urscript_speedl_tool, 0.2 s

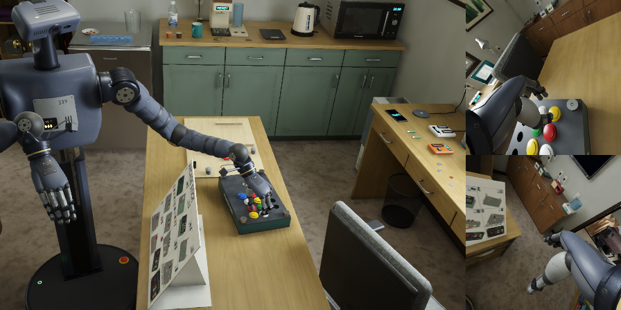R -400 778 884, 0 100 0, 63 0 -77, 96, tips 15 -12 123, 21 106 124, 4 106 125, -13 107 122, -28 104 102. L 163 1041 1209, 9 99 -9, -73 13 67, 36, tips 15 -21 124, 23 -71 126, 6 -72 125, -10 -42 59, -22 -41 53. Base. Camera 1130, 4 55 83, 100 -7 0

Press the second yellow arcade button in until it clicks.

speedl(in_tool([0.000, 0.000, 0.000, 0.00, 0.00, 0.00]), a=5) # right
rq_move(0) # right
set_thumb([0.000, 0.000, 0.000]) # right
set_index([0.000, 0.000, 0.000]) # right
set_middle([0.000, 0.000, 0.000]) # right
set_ring([0.000, 0.000, 0.000]) # right
set_little([0.000, 0.000, 0.000]) # right
speedl(in_tool([0.000, -0.043, 0.028, 0.24, 0.00, 0.00]), a=5) # left
rq_move(158) # left
set_thumb([0.000, 0.000, 0.000]) # left
set_index([0.000, 0.000, 0.000]) # left
set_middle([0.000, 0.000, 0.000]) # left
set_ring([0.000, -0.002, 0.008]) # left
set_little([0.001, 0.004, 0.007]) # left
set_base([0.000, 0.000, 0.00])
